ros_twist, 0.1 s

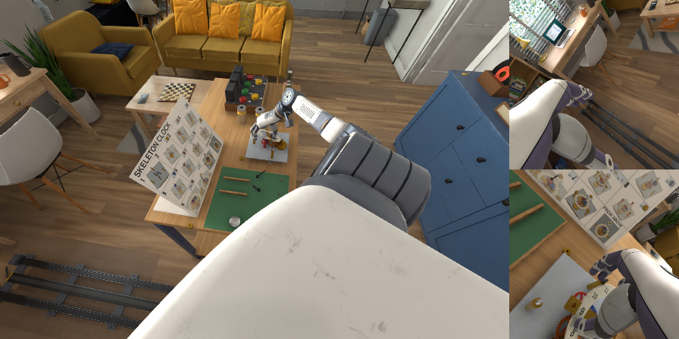R 459 -592 109, 2 -4 -100, 81 58 -1, 68, tips 15 6 124, 24 88 126, 6 88 125, -10 40 66, -21 40 59. L 540 151 523, 0 0 -100, -100 0 0, 96, tips 15 12 123, 21 -106 124, 4 -106 125, -13 -107 122, -28 -104 102. Base. Head -52 55. Camera 95 -57 767, 36 -45 -82, -78 -62 0

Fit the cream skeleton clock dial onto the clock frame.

right_twist: {linear: {x: -0.005, y: 0.008, z: 0.039}, angular: {x: 0.00, y: 0.00, z: 0.00}}
right_gripper: {position: 0.068}
right_thumb: {thumb_x: 0.000, thumb_y: 0.000, thumb_z: 0.000}
right_index: {index_x: 0.000, index_y: 0.000, index_z: 0.000}
right_middle: {middle_x: 0.000, middle_y: 0.000, middle_z: 0.000}
right_ring: {ring_x: 0.000, ring_y: 0.000, ring_z: 0.000}
right_little: {little_x: 0.000, little_y: 0.000, little_z: 0.000}
left_twist: {linear: {x: 0.000, y: 0.000, z: 0.000}, angular: {x: 0.00, y: 0.00, z: 0.00}}
left_gripper: {position: 0.096}
left_thumb: {thumb_x: 0.000, thumb_y: 0.000, thumb_z: 0.000}
left_index: {index_x: 0.000, index_y: 0.000, index_z: 0.000}
left_middle: {middle_x: 0.000, middle_y: 0.000, middle_z: 0.000}
left_ring: {ring_x: 0.000, ring_y: 0.000, ring_z: 0.000}
left_little: {little_x: 0.000, little_y: 0.000, little_z: 0.000}
cmd_vel: {linear: {x: 0.000, y: 0.000}, angular: {z: 0.00}}
head: {pan: 0.00, tilt: 0.00}
